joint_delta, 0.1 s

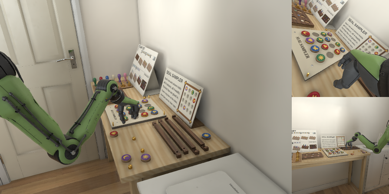R joints 18 6 108 -90 10, 556 -198 68, 1 1 -100, 99 -16 0, 46, tips 15 16 125, 24 78 126, 6 77 125, -10 40 66. Torso joints 688. Base. Camera -131 -828 561, 74 56 -39, 58 -81 -7

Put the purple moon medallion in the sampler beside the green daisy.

R444560574466600500t500500500i500500500r500500500 B500500500
